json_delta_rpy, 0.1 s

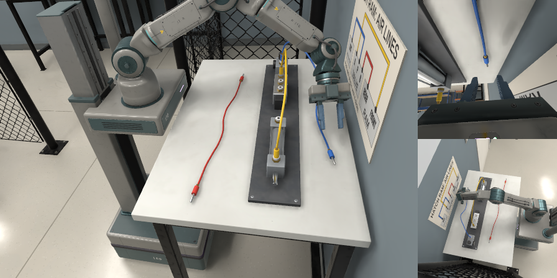R 728 -137 941, 12 -68 -72, 99 15 3, 40. Base. Camera 586 -910 1542, -23 73 -64, 97 21 -11

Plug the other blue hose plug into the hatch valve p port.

{"arm": {"position": {"x": 1.3, "y": -1.7, "z": -5.2}, "rotation": {"roll": -0.2, "pitch": 0.3, "yaw": 0.4}}}
